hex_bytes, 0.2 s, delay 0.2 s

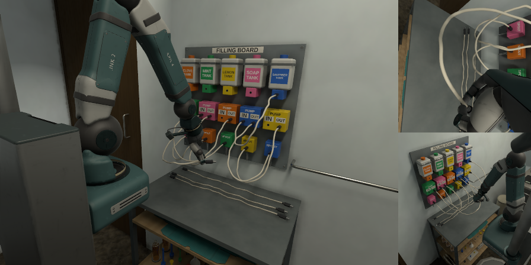R 29 348 752, 44 84 -32, -5 38 93, 0, tips 18 35 106, 19 51 107, 6 45 62. Base. Camera 591, 1 28 96, 100 -3 0

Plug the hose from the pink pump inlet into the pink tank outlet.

6C56FA6577D6701757FF0800800800800800800800800800800800800
